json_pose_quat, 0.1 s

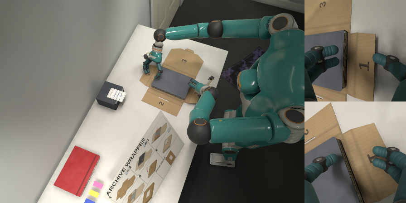R 623 -119 26, 11 59 -80, 78 -55 -31, 59, tips 0 -39 137, 12 37 138, -12 38 137. L 349 -71 49, 20 -58 -79, -88 25 -41, 57, tips 0 39 135, 12 -35 135, -12 -35 135. Base. Camera 457 628 1239, 10 -43 -90, -98 -18 -2
{"right": {"position": [0.623, -0.119, 0.026], "rotation": [0.261, -0.862, -0.394, -0.183], "gripper": 0.059, "thumb": [0.000, -0.039, 0.137], "index": [0.012, 0.037, 0.138], "middle": [-0.012, 0.038, 0.137]}, "left": {"position": [0.349, -0.071, 0.049], "rotation": [0.081, 0.524, -0.787, 0.315], "gripper": 0.057, "thumb": [0.000, 0.039, 0.135], "index": [0.012, -0.035, 0.135], "middle": [-0.012, -0.035, 0.135]}, "base": [0.000, 0.000, 0.000]}

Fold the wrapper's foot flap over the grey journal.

{"right": {"position": [0.622, -0.123, 0.014], "rotation": [0.265, -0.863, -0.392, -0.177], "gripper": 0.073, "middle": [-0.012, 0.066, 0.139]}, "left": {"position": [0.362, -0.074, 0.057], "rotation": [0.070, 0.518, -0.787, 0.327], "gripper": 0.041, "thumb": [0.000, 0.034, 0.133]}}
